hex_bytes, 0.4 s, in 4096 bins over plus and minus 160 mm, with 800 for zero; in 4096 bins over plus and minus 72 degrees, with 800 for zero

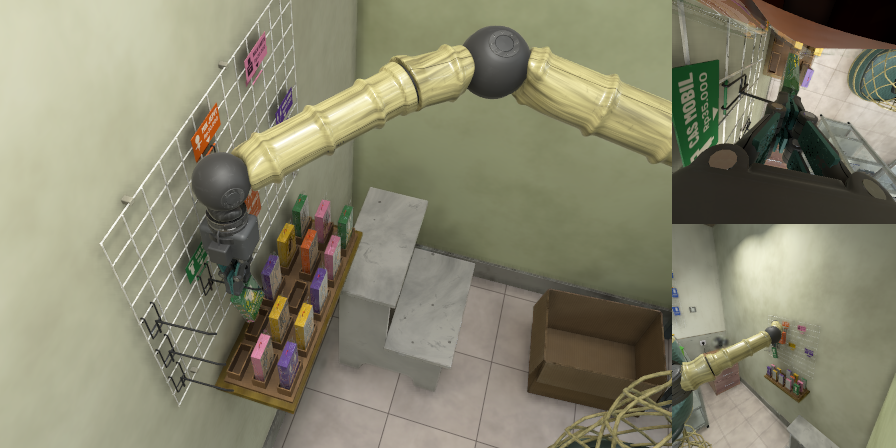R -172 921 618, -1 100 -7, 95 -1 -31, 0. Base. Camera 1301, 0 78 63, 100 0 0

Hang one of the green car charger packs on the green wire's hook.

7FE73C82085F7FF7F9FFF800800800
